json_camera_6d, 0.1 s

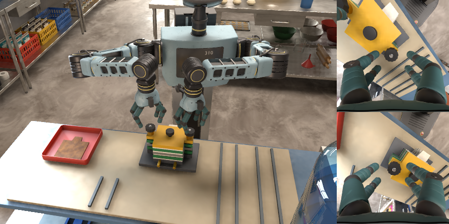R -73 27 1124, 1 79 61, 93 -23 27, 56, tips 19 -36 131, 19 36 131, -19 36 131, -19 -36 131. L 83 43 1102, 1 79 61, 81 -36 46, 56, tips 18 36 131, 19 -36 131, -19 -35 131, -19 36 131. Base. Camera 897, -1 -79 -61
{"right": {"position": [-0.073, 0.027, 1.124], "rotation": [-0.357, -0.568, 0.741, 0.934, -0.227, 0.275], "gripper": 0.056, "thumb": [0.019, -0.036, 0.131], "index": [0.019, 0.036, 0.131], "middle": [-0.019, 0.036, 0.131], "ring": [-0.019, -0.036, 0.131]}, "left": {"position": [0.083, 0.043, 1.102], "rotation": [-0.587, -0.492, 0.642, 0.809, -0.363, 0.462], "gripper": 0.056, "thumb": [0.018, 0.036, 0.131], "index": [0.019, -0.036, 0.131], "middle": [-0.019, -0.035, 0.131], "ring": [-0.019, 0.036, 0.131]}, "base": [0.000, 0.000, 0.000]}

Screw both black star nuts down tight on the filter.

{"right": {"position": [-0.096, -0.006, 1.119], "rotation": [-0.357, -0.570, 0.740, 0.934, -0.227, 0.276], "gripper": 0.060, "thumb": [0.019, -0.038, 0.131], "index": [0.019, 0.037, 0.131], "middle": [-0.019, 0.037, 0.130], "ring": [-0.019, -0.038, 0.131]}, "left": {"position": [0.109, 0.014, 1.090], "rotation": [-0.587, -0.491, 0.643, 0.809, -0.364, 0.461], "gripper": 0.060, "thumb": [0.018, 0.038, 0.131], "index": [0.019, -0.038, 0.131], "middle": [-0.019, -0.038, 0.131], "ring": [-0.019, 0.038, 0.131]}, "base": [0.000, 0.000, -0.001]}
